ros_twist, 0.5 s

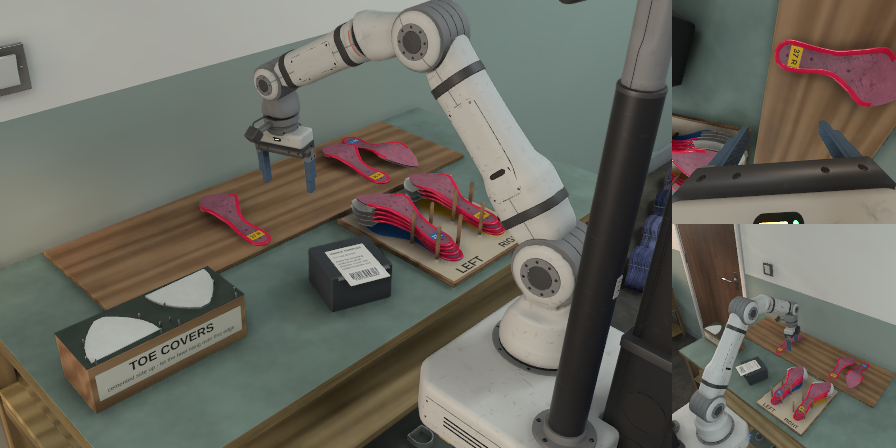R 656 48 106, -2 -8 -100, 95 31 -4, 96. Base. Camera -419 921 833, 63 -59 -51, -68 -73 1

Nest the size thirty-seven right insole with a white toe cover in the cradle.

twist: {linear: {x: 0.158, y: 0.140, z: -0.026}, angular: {x: 0.08, y: 0.10, z: 1.62}}
gripper: {position: 0.096}
cmd_vel: {linear: {x: 0.000, y: 0.000}, angular: {z: 0.000}}
